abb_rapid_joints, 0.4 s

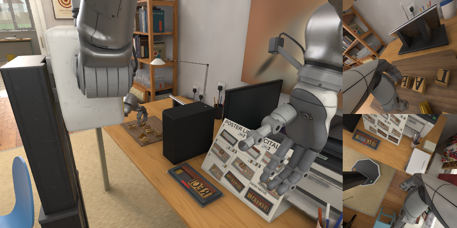R joints -4 145 -36 111 -39 63 163, 278 -502 527, -79 1 -61, 61 0 -79, 104, tips 9 -10 133, 25 112 135, 7 113 135, -11 113 131. L joints -27 53 -14 103 -3 -51 89, 348 613 95, 4 4 -100, -66 -75 -6, 59, tips 12 -13 134, 26 -88 136, 7 -89 136, -11 -43 71. Torso joints 896. Base. Camera 30 -735 750, 34 85 -40, 93 -37 0
T_ROB_R: MoveAbsJ [-4.1,145.3,-36.1,111.2,-39.4,63.1,163.3], vmax, fine, tool0;
T_ROB_R: g_MoveTo 103.7;
T_ROB_R: Set_thumb [8.8,-10.0,133.1];
T_ROB_R: Set_index [24.9,112.3,134.9];
T_ROB_R: Set_middle [6.5,112.7,135.3];
T_ROB_R: Set_ring [-11.4,113.2,131.3];
T_ROB_L: MoveAbsJ [-27.1,53.4,-14.1,102.9,-3.2,-50.5,89.0], vmax, fine, tool0;
T_ROB_L: g_MoveTo 59.5;
T_ROB_L: Set_thumb [12.4,-12.9,134.1];
T_ROB_L: Set_index [25.7,-88.4,135.6];
T_ROB_L: Set_middle [7.0,-88.8,135.8];
T_ROB_L: Set_ring [-10.7,-43.4,71.0];
Set_torso [896.1];
Set_base [0.0,0.0,0.0];

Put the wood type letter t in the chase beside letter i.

T_ROB_R: Set_thumb [8.8,-9.9,133.1];
T_ROB_R: Set_index [24.9,112.2,134.9];
T_ROB_R: Set_middle [6.5,112.7,135.4];
T_ROB_R: Set_ring [-11.4,113.0,131.4];
T_ROB_L: MoveAbsJ [-21.1,57.1,-14.3,87.1,4.7,-38.5,84.7], vmax, fine, tool0;
T_ROB_L: g_MoveTo 59.4;
T_ROB_L: Set_thumb [12.1,-13.2,134.1];
T_ROB_L: Set_index [25.7,-87.8,135.6];
T_ROB_L: Set_middle [7.0,-88.9,135.8];
T_ROB_L: Set_ring [-10.8,-44.1,70.6];
Set_base [0.1,0.0,0.0];
